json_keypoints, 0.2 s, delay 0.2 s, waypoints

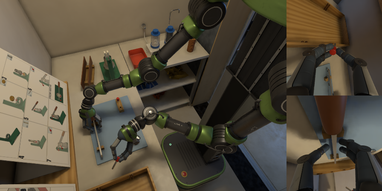R 688 -192 40, -11 50 -86, -99 -8 9, 24, tips 0 -21 145, 12 20 146, -12 20 147. L 593 81 202, 62 55 -56, 75 -19 64, 6, tips 0 12 145, 12 -10 146, -12 -13 147. Base. Camera 553 363 993, -18 -58 -80, -94 33 -2
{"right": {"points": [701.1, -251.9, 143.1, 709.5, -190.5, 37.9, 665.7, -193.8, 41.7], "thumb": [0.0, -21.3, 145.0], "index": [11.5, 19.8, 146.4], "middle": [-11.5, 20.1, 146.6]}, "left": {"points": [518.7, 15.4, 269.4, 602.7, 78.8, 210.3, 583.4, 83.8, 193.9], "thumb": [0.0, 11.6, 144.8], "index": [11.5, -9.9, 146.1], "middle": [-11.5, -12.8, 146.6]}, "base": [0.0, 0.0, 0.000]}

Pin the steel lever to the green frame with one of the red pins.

{"right": {"points": [700.2, -251.6, 143.7, 703.0, -191.2, 38.9, 672.6, -193.5, 41.3], "thumb": [0.0, -14.6, 145.0], "index": [11.5, 11.9, 146.4], "middle": [-11.5, 11.9, 146.7]}, "left": {"points": [518.8, 14.9, 270.1, 600.1, 78.6, 208.2, 585.1, 82.4, 195.6], "thumb": [0.0, 0.2, 140.4], "index": [11.5, -3.5, 143.6], "middle": [-11.5, 1.2, 140.6]}}
